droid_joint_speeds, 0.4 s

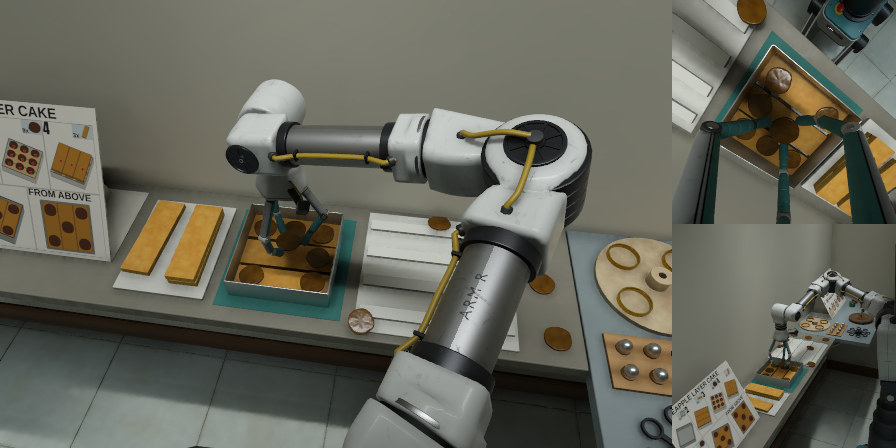R joints 111 29 -108 109 100 -76 -18, 570 -45 875, 0 1 -100, -8 100 1, 42, tips 0 -27 199, 24 13 199, -24 13 199. Torso joints 276. Base. Camera 8 -210 1610, 64 9 -77, 11 -99 -2

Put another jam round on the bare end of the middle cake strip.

[-0.16, -0.29, -0.05, -0.23, -0.07, 0.12, 0.27, 0.85, 0.000, 0.000, 0.000, 0.000, 0.000, 0.000, 0.000, 0.000, 0.000, 0.002, 0.000, 0.000, 0.000]
